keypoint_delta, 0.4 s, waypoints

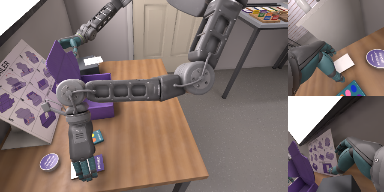R -372 422 722, 15 33 -93, -94 -25 -24, 59, tips 15 10 125, 21 84 126, 4 84 126, -12 85 122. L -171 506 234, 0 100 1, -28 -1 96, 86, tips 15 4 125, 21 -97 125, 4 -98 125, -12 -98 122. Base. Camera 1275, 2 69 72, 100 -2 0

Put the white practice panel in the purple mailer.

R500500500504502501496500499t500500500i500500500r500500500 L498525497498501493500500503t500500500i500500501r500500500 B500500500
